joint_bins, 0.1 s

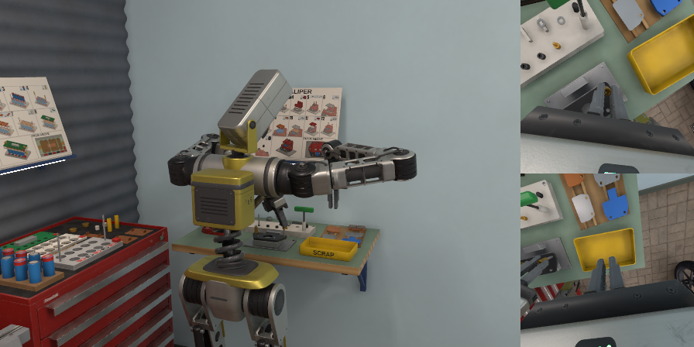R joints 113 70 -100 137 -83 89 -116, 322 -237 181, 14 1 -99, 4 -100 0, 9. L joints 99 14 -108 125 -114 65 -105, 325 -42 89, 28 -26 -93, -68 -74 0, 11. Torso joints 475. Base. Camera -1371 -723 651, 89 41 -20, 41 -91 -1

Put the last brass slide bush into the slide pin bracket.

128 128 128 128 128 128 128 21 127 128 127 128 127 128 128 0 128 128 128 128
